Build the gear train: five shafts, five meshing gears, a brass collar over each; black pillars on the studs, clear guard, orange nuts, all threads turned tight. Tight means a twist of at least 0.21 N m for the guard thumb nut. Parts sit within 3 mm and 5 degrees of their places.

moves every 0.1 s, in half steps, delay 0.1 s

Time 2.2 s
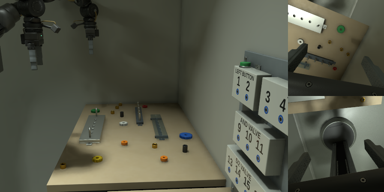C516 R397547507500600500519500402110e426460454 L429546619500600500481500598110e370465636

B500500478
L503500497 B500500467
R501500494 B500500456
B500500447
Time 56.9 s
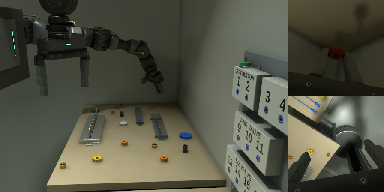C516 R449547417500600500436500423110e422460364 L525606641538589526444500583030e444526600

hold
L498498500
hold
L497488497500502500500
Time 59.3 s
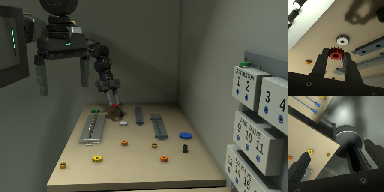C516 R449547417500600500436500423110e423460363 L460609580526589462583499555030e394518635

L410512417500562502500
L413514420500560500500
L434522442500544500500
L459528465500528500500
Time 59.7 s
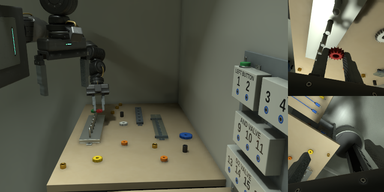C516 R449547417500600500436499423110e423460363 L443611565509589455598500518030e397519634

L483524485500512502500
hold
hold
hold
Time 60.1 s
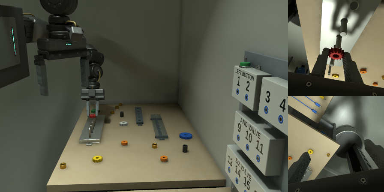C516 R449547417500600500436499423110e423460363 L438615560502589454600500505030e401521632

hold
L502504499
L504508499
L504512499
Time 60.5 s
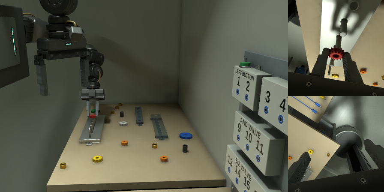C516 R449547417500600500436500423110e423460363 L438615560502589454600500505030e401521632

L502516500
L500526500
L498534500
L498536500
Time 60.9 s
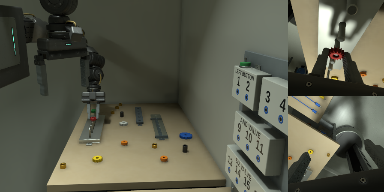C516 R449547417500600500436500423110e423460363 L438619560502589454600500505030e403523631

L500532500
L500526500
L500520500
L500512500
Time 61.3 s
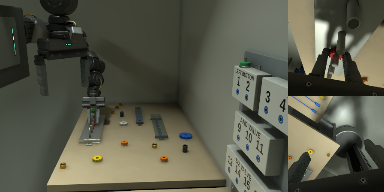C516 R449547417500600500436500423110e423460363 L438625560502589454600500505030e405525630

hold
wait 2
L500500502500500500510
hold
hold
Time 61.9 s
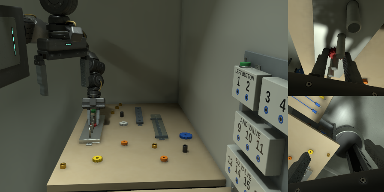C516 R449547417500600500436500423110e423460363 L438626560502589454600500505030e405526630

hold
hold
hold
L500490498
L500474498
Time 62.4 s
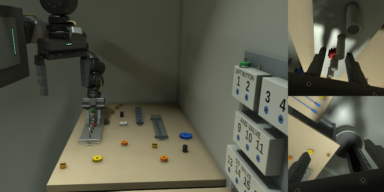C516 R449547417500600500436500423110e423460363 L438626560502589454600500505040e405526630

L500450500
L500424502
L496414515500508500526
L493416542502524499500
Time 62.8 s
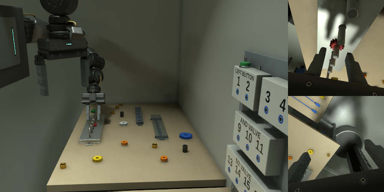C516 R449547417500600500436499423110e423460363 L438618560502589454600500505040e402523632

L490442572504540499500
L489476598506554500500
L488504612506560501500
L486516618506564500500e509492498
